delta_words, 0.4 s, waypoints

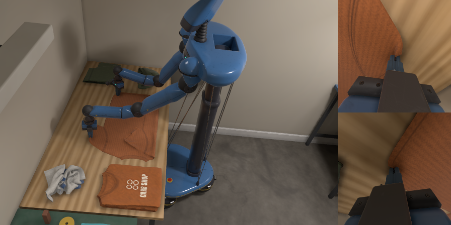R -270 1464 1840, -1 100 0, 69 1 -73, 3. L -394 1462 1363, -1 100 0, -98 -1 -20, 4. Base. Camera 1479, 7 66 75, 100 -10 0

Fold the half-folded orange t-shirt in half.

R right 10 up 20 near 1 tipaway 1 ccw 9 tipleft 4 close 3 L right 22 up 48 cw 2 tipleft 8 close 3
